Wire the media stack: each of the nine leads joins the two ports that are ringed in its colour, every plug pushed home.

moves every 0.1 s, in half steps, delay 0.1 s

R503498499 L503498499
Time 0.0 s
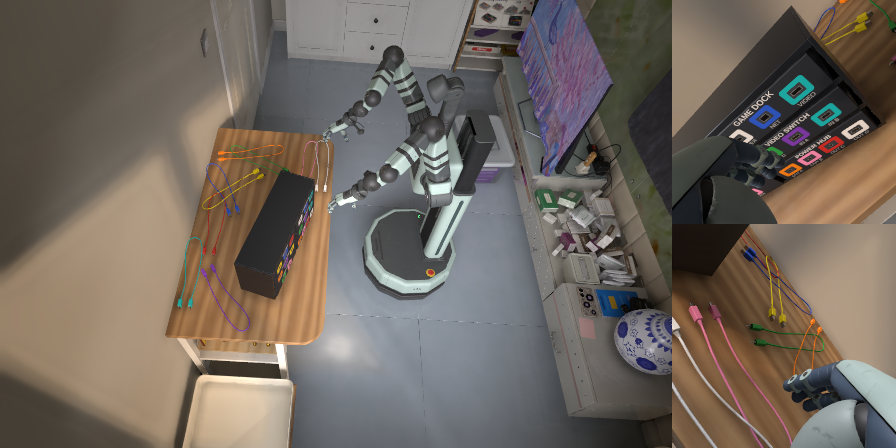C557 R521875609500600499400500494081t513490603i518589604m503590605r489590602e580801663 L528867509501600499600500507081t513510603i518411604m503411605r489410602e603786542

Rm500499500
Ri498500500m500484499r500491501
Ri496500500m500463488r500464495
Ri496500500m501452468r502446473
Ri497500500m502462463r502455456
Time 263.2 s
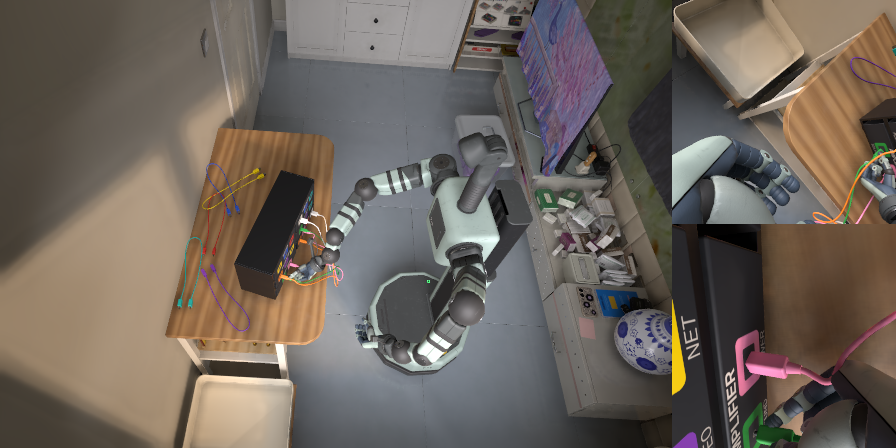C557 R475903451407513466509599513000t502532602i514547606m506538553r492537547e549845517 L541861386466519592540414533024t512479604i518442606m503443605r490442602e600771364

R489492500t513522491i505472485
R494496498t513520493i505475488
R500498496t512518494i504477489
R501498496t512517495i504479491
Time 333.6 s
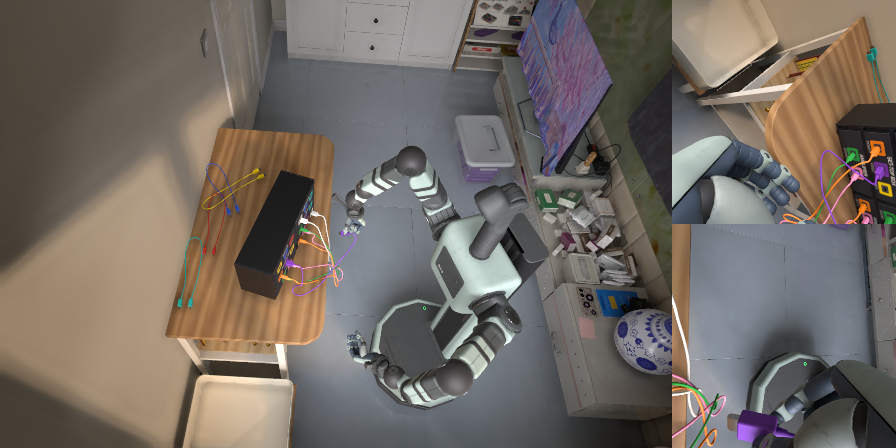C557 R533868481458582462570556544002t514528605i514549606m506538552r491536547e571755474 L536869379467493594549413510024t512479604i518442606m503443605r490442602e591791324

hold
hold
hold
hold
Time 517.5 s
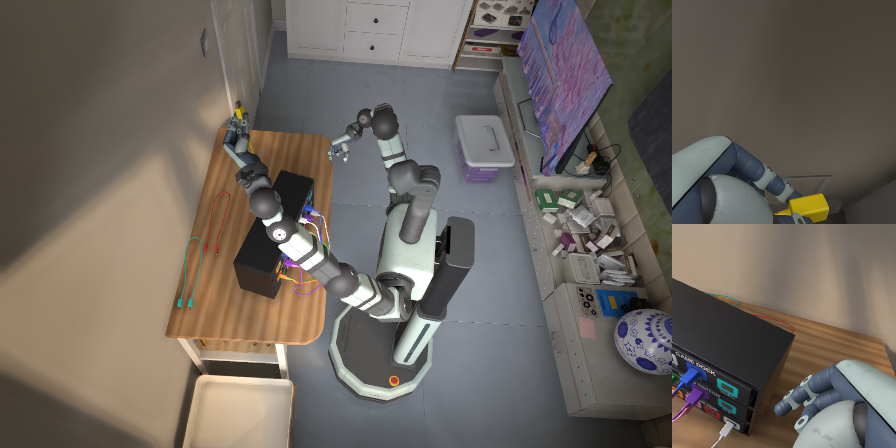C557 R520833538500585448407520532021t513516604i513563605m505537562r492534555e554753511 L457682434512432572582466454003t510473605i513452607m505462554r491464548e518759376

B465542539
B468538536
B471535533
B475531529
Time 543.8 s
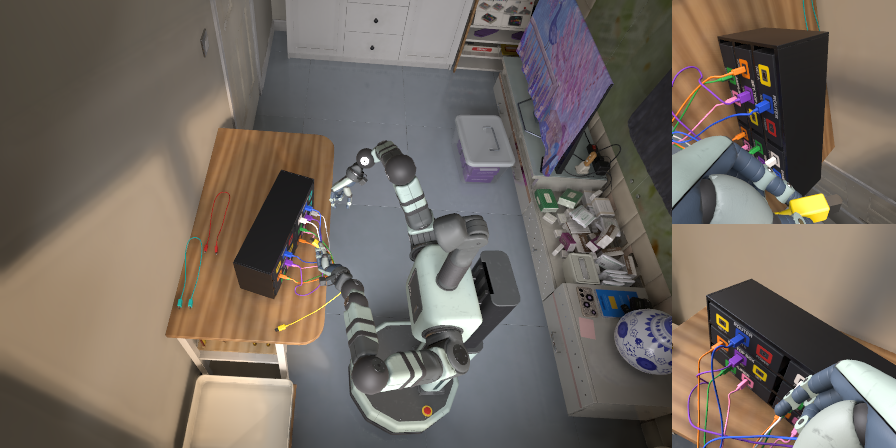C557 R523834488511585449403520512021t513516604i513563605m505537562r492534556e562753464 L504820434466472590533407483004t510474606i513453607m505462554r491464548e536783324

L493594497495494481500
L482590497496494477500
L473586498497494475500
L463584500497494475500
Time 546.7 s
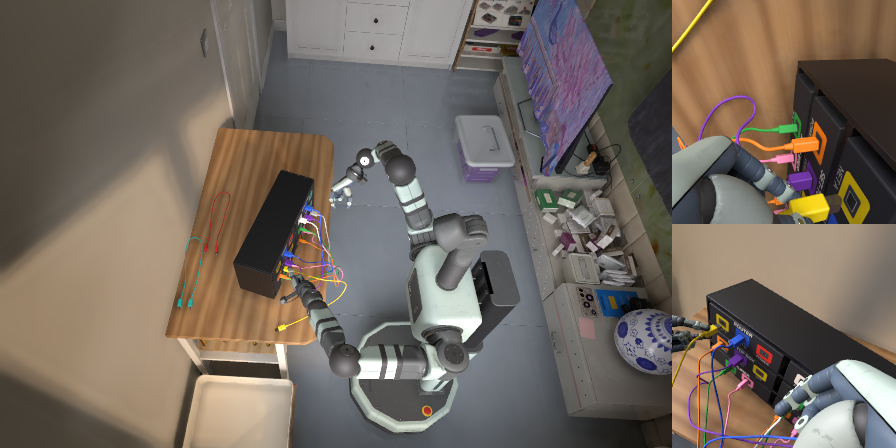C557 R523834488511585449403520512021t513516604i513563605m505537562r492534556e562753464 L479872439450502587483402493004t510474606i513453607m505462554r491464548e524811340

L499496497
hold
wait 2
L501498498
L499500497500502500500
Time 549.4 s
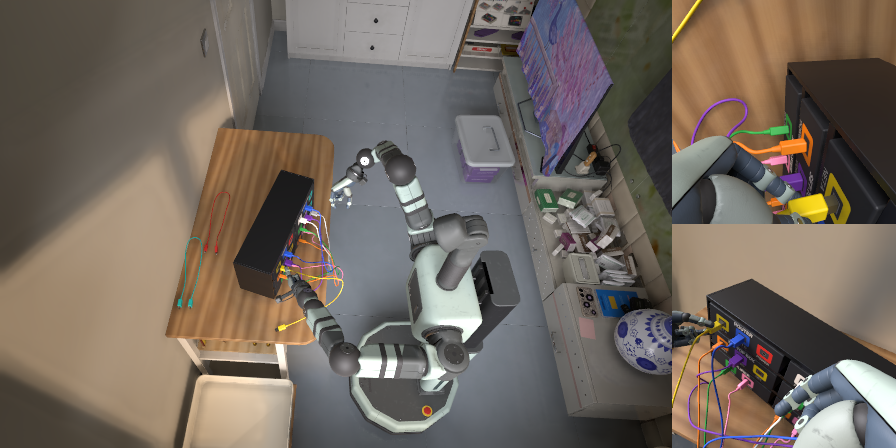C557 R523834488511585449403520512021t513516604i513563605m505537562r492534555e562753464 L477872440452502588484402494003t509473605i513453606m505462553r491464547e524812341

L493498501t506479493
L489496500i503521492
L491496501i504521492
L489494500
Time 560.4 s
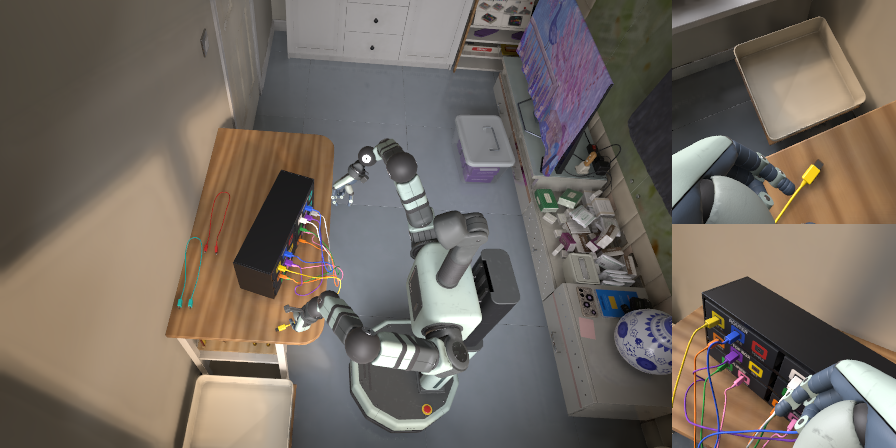C557 R525834491510585449403520513021t513516604i513563605m505537562r492534556e564753466 L482874397452561563495426567016t513481604i513441605m505464562r491466556e533783342

L500498478 B498494496
L501500477500498500500 B498494495
L501498477 B498493495
L498498473499498502500 B498493495
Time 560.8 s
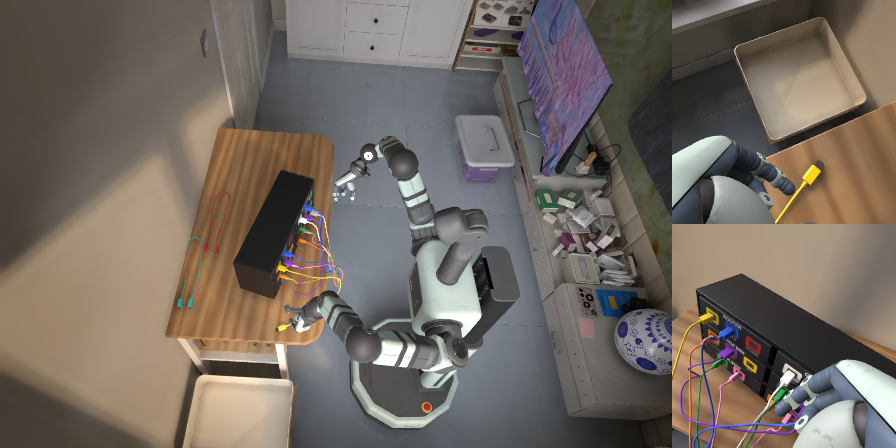C557 R526834495510585448403520514021t513516604i513563605m505537562r492534556e565753470 L482874397452561563495426567016t513481604i513441605m505464562r491466556e533782342

L496500473 B498492495
L497498471500496500500 B498492494
L499498470 B497491493
L500498468502498501500 B497491493
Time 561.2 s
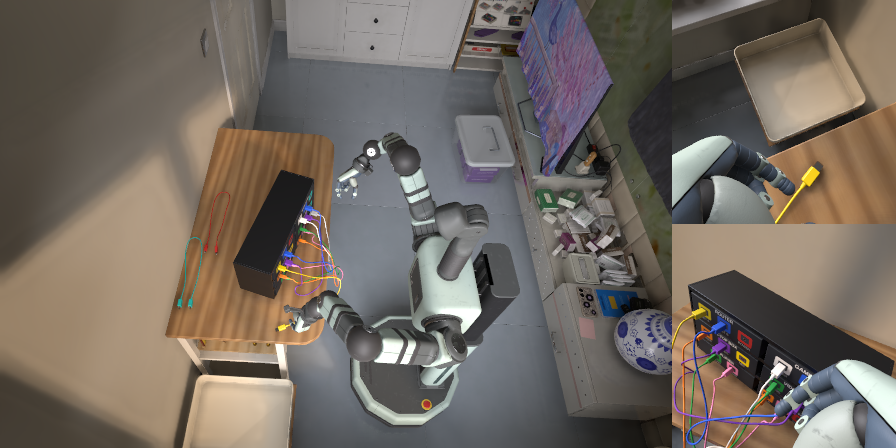C557 R529834500509585448403520516021t513516604i513563605m505537562r492534556e568753475 L482874397452561563495427568016t513481604i513441605m505464562r491466556e534782343

L499498465502498501500 B497490493
L496498462500496500500 B497490493
L496500462 B497489492
L496500462500496500500 B497489492
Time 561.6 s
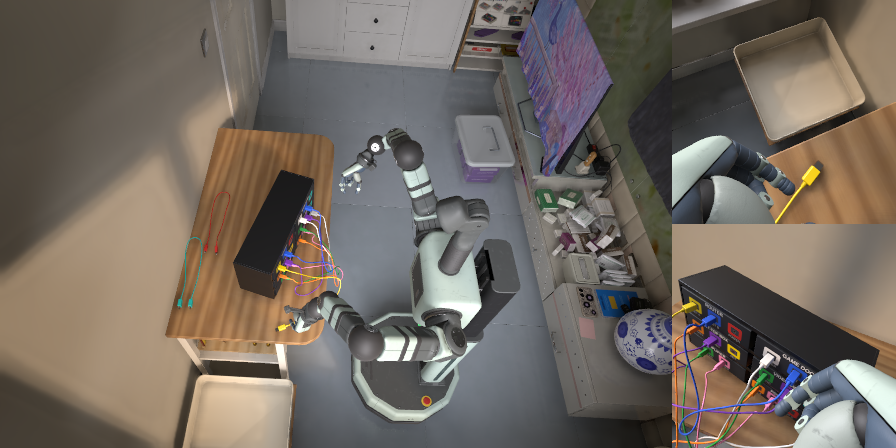C557 R532834506507585448404520518021t513516604i513563605m505537562r492534556e570753479 L482873396452561563495426567016t513481604i513441605m505464562r491466556e535782343

L497500460500496500500 B497488492
L498498458500496500500 B496488491
L498498458 B496488491
L496498455499496502500 B496488491
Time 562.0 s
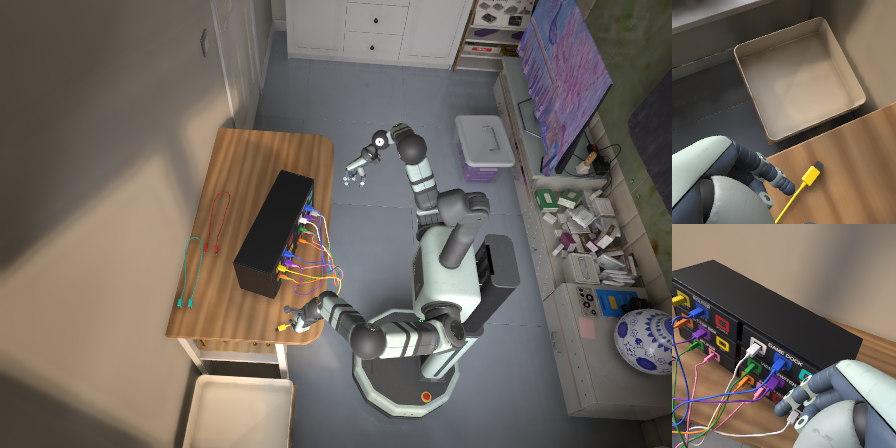C557 R536834513506585448404520521021t513516604i513563605m505537562r492534556e573753485 L482874397452561563495426567016t513481604i513441605m505464562r491466556e536782344

L496498455 B496487491
L495500453500496500500 B496486490
L495500453500496500500e508510464 B496486490
L497498454500496500500 B496486490
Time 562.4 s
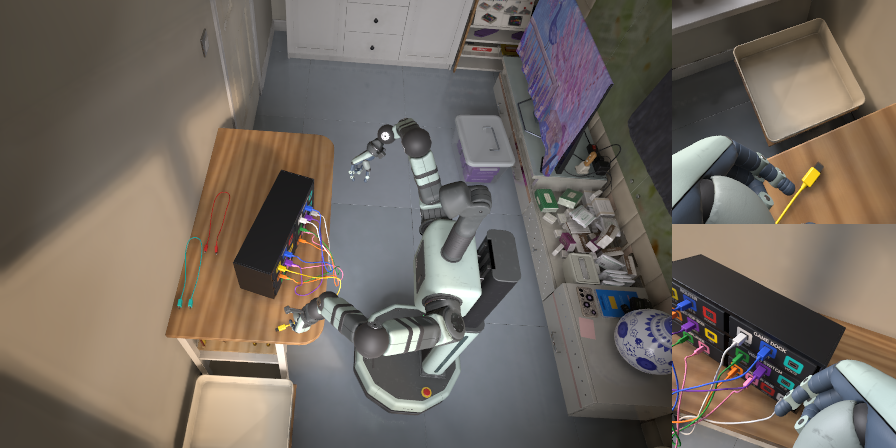C557 R542834522504585448405520524021t513516604i513563605m505537562r492534556e578753494 L482873396452561563496426567016t513481604i513441605m505464562r491466556e539783345

L496498451500496500500 B496486489
L495498448500496500500 B496485489
L495498448500494500500 B496485489
L496500447500494500500 B495485489
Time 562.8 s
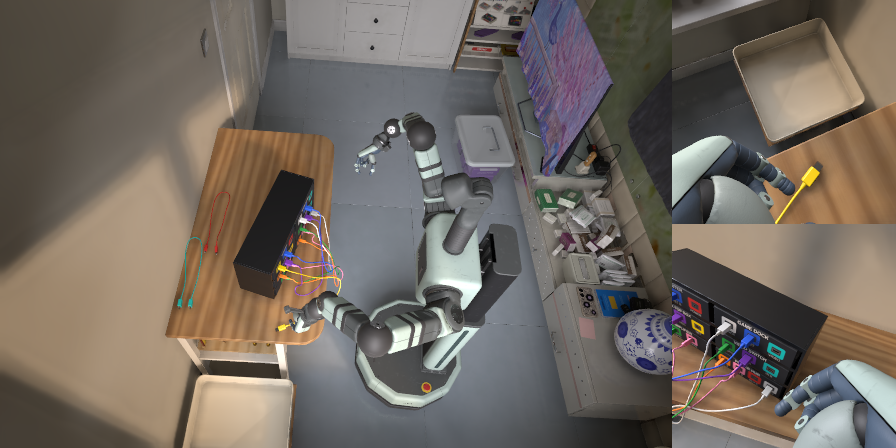C557 R547834530503585448406520527021t513516604i513563605m505537562r492534556e582753500 L482873396452561563496426567016t513481604i513441605m505464562r491466556e541783346

L496498447500496500500 B495484489
L496498447500496500500 B495484489
L494498446500494500500 B495484488
L494500446 B495484488
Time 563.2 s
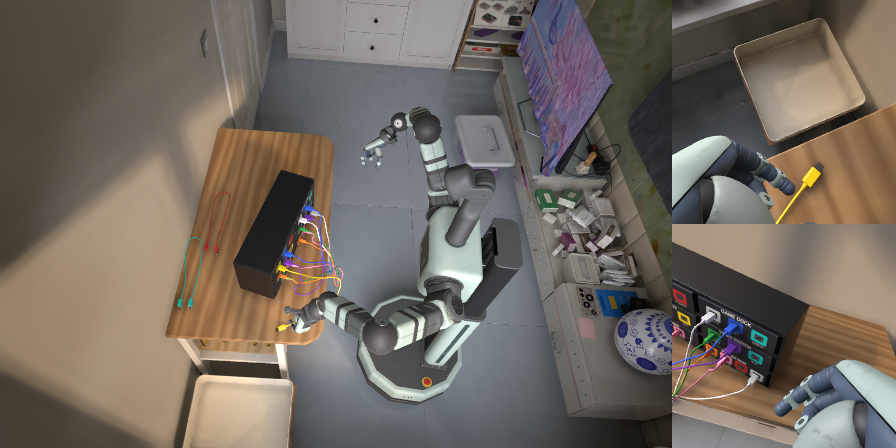C557 R554834539501585448407520530021t513516604i513563605m505537562r492534555e587753508 L482873396452561563495426567016t513481604i513441605m505464562r491466556e545784348

L495500444499496502500 B495484488
L496498445499494502500 B495484488
L497498443500494500500 B495483488
L495498444500496500500 B496483488
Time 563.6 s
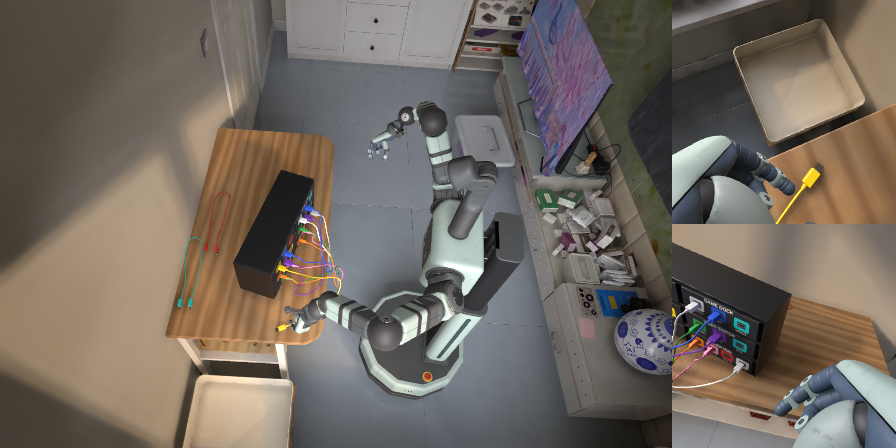C557 R561834548499585448408520533021t513516604i513563605m505537562r492534556e593753515 L482873396452561563496426567016t513481604i513441605m505464562r491466556e548785351

L495500444500496500500 B495483488
L495498444500494500500 B495484488
L495498442500494500500 B495483488
L495498442500496500500 B495483488
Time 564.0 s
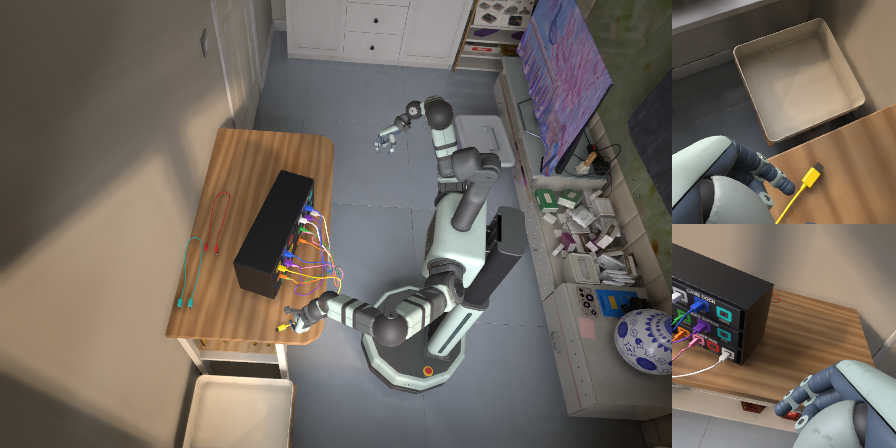C557 R568834557497585448409520537021t513516604i513563605m505537562r492534556e599753524 L482873396452561563495426567016t513481604i513441605m505464562r491466556e553787354

L495498444499496502500 B495483488
L496500445499494502500 B495484488
L495500442500494500500 B495483488
L495498444500496500500 B495483488
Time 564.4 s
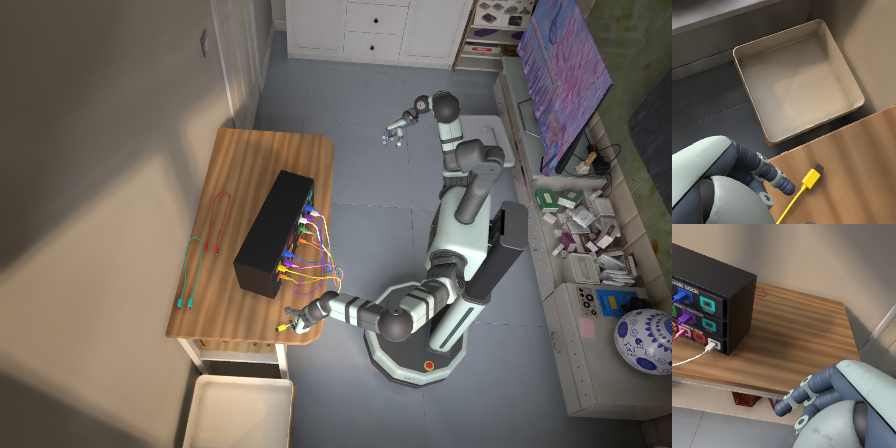C557 R577834567495585448411520540021t513516604i513563605m505537562r492534556e608753533 L482874396452560563496426567016t513481604i513441605m505464562r491466556e558790360

L495498442500494500500 B495483488
L496498445 B495483488
L496498447500496500500 B495484488
L496498447500494500500 B495484488
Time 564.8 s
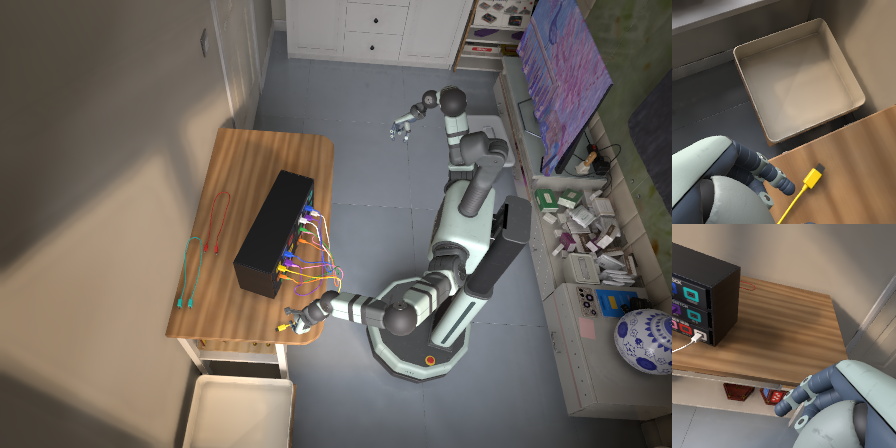C557 R584834575493585448412520543021t513516604i513563605m505537562r492534556e613753539 L482874396452560564496426567016t513481604i513441605m505464562r491466556e561791364

L496500447 B495484488
L496498447500496500500 B495484488
L496498447499494502500 B495484488
L497498449497494501500 B496484489
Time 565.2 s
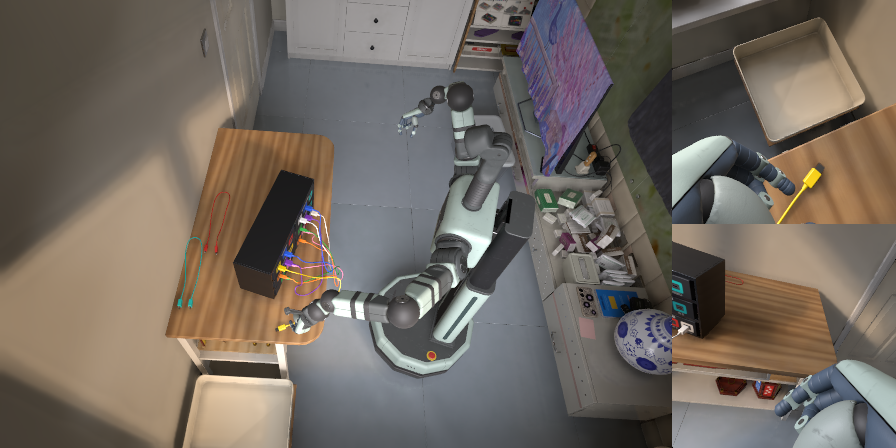C557 R594834584491585448414520547021t513516604i513563605m505537562r492534555e622753548 L482874396452560564496426567016t513481604i513441605m505464562r491466556e564794371

L497498449498496499500 B496484489
L495498448500496500500 B496485489
L496498451500496500500 B495486489
L496498451500496500500 B495485490
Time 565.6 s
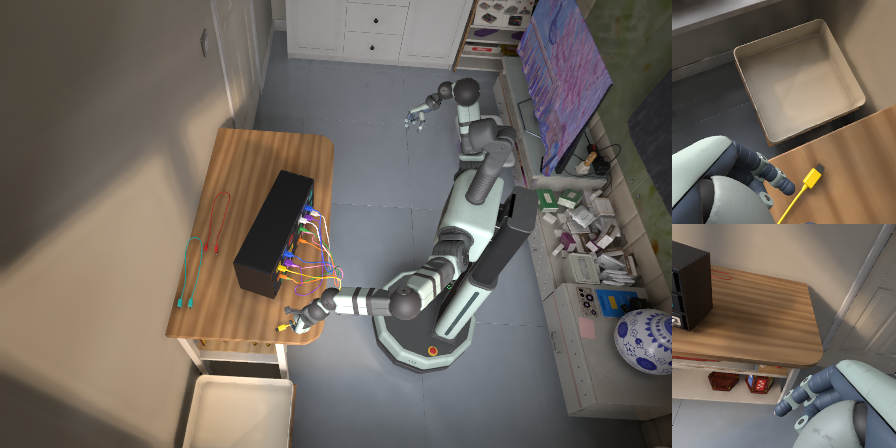C557 R600834590490585449415520549021t513516604i513563605m505537562r492534556e627753553 L482874396452561563495426567016t513481604i513441605m505464562r491466556e566795376

L498498452500494500500 B496485490
L499498454 B496486490
L496498457499496502500 B496487490
L496500455499496502500 B496487490
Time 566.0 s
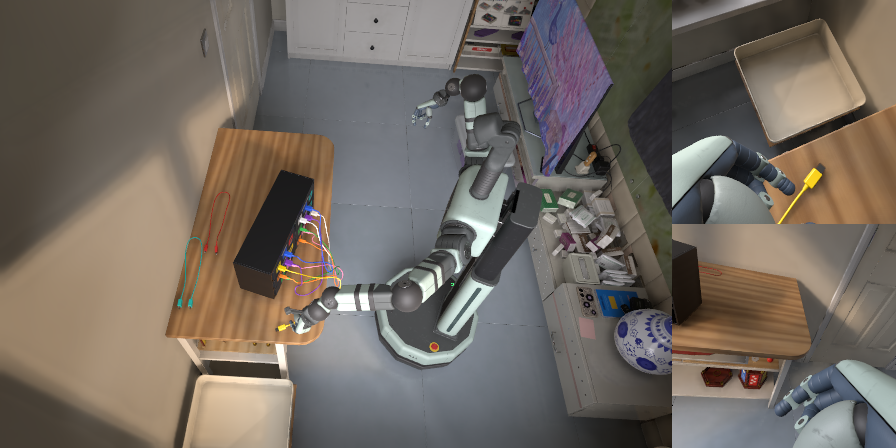C557 R608834597488585449417520552021t513516604i513563605m505537562r492534556e633753559 L482874396452561563495426567016t513481604i513441605m505464562r491466556e567796383

L498498456500496500500 B496487490
L499496459500496500500 B496487491
L499496461 B497488492
L499498461500496500500 B497488492
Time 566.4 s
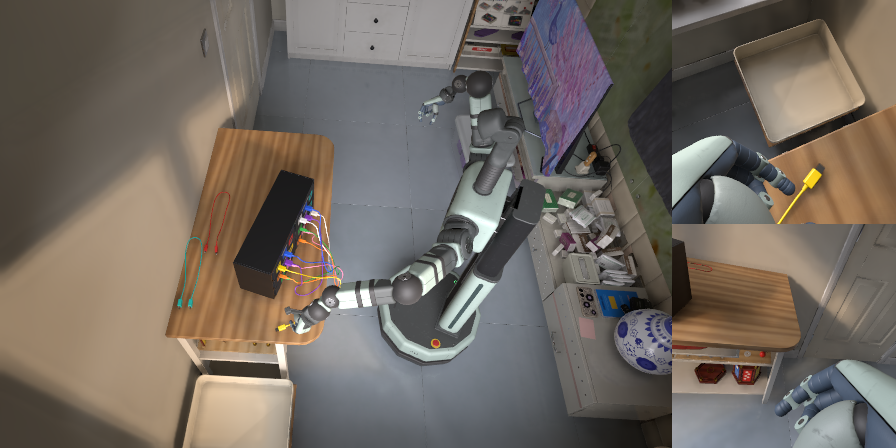C557 R616833602487585449418520554021t513516604i513563605m505537562r492534555e639753564 L482873396452560563495426567016t513481604i513441605m505464562r491466556e569798389

L497500464500496500500 B497489492
L497500464 B497489492
L499496465499498502500 B497490492
L500496468500496500500 B497490493
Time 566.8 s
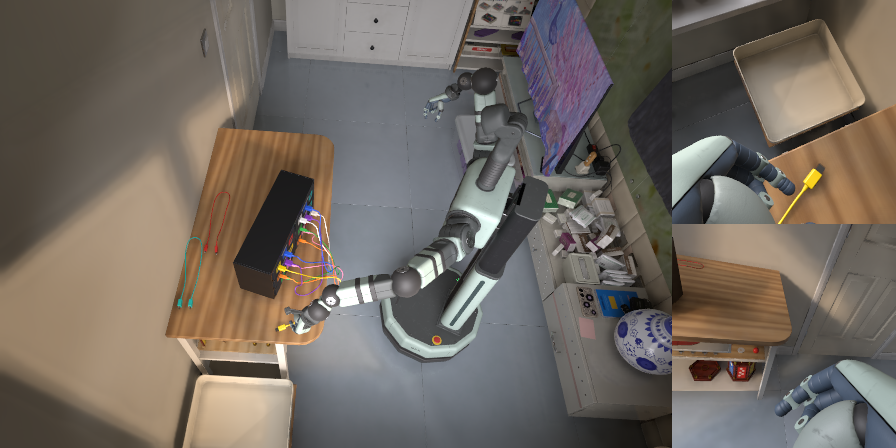C557 R622834607485585450420520556021t513516604i513563605m505537562r492534556e645753568 L482874396452561564496426567016t513481604i513441605m505464562r491466556e569799396

L499496470500496500500 B497491493
L499498471 B497491493
L498498473500498500500 B497491494
L500498474500496500500 B498492495
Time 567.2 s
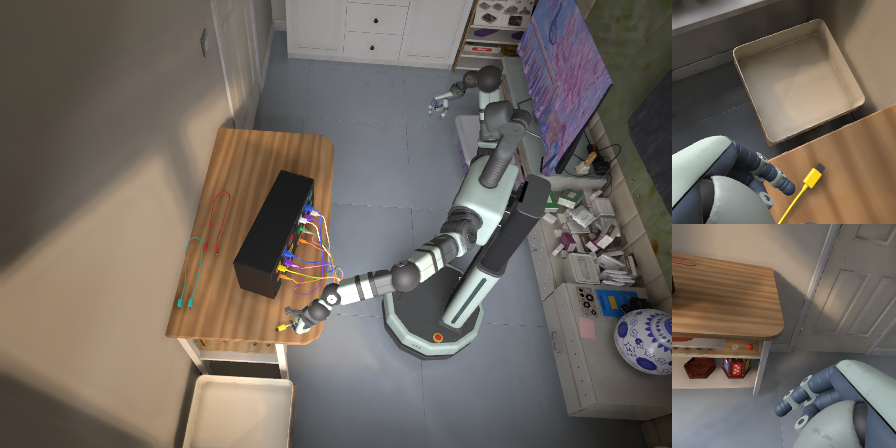C557 R627834611484585450421520558021t513516604i513563605m505537562r492534556e650753572 L482874396452560564496426567016t513481604i513441605m505464562r491466556e569801401

L499496476 B498493495
L500498478499498502500 B498493494
L500498478 B498493495
L502496479500498500500 B498494496
